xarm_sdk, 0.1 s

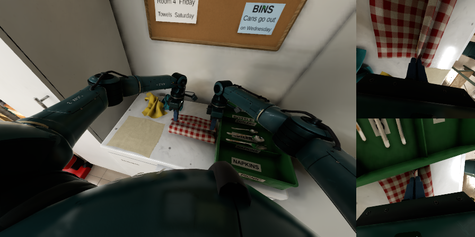R 523 -25 74, -26 -2 -97, -97 -1 26, 3. L 525 174 70, -26 -1 -97, -96 -3 26, 3. Base. Camera 103 24 582, 62 20 -75, 31 -95 0
right.set_servo_cartesian([522.8, -24.6, 73.6, 164.9, -0.7, -88.9])
right.set_gripper_position(20)
left.set_servo_cartesian([524.9, 174.0, 69.8, 164.8, -0.3, -88.4])
left.set_gripper_position(20)
base.move(0.0, 0.0, 0.0)

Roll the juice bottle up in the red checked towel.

right.set_servo_cartesian([523.9, -24.8, 71.6, 164.9, -0.7, -89.0])
right.set_gripper_position(36)
left.set_servo_cartesian([526.0, 174.5, 68.4, 164.9, -0.2, -88.4])
left.set_gripper_position(42)
